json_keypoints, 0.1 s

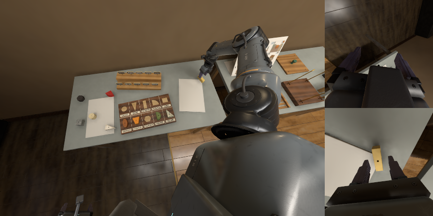R 189 -775 66, 0 0 -100, -47 -88 0, 50. L 409 373 215, 49 17 -85, 83 22 52, 94. Base. Head -60 69. Camera 188 -49 865, 18 -32 -93, -87 -50 0
{"right": {"points": [189.4, -775.1, 186.2, 205.4, -744.0, 66.2, 172.9, -805.7, 66.2]}, "left": {"points": [349.5, 352.9, 317.4, 455.9, 385.6, 244.7, 361.7, 360.9, 185.3]}, "base": [0.0, 0.0, 0.000], "head": [-1.048, 1.198]}

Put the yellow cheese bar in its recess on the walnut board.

{"right": {"points": [190.1, -773.8, 186.1, 206.2, -743.3, 66.0, 173.6, -804.9, 66.2]}, "left": {"points": [349.8, 352.8, 317.4, 456.1, 385.5, 244.8, 361.9, 360.8, 185.4]}}
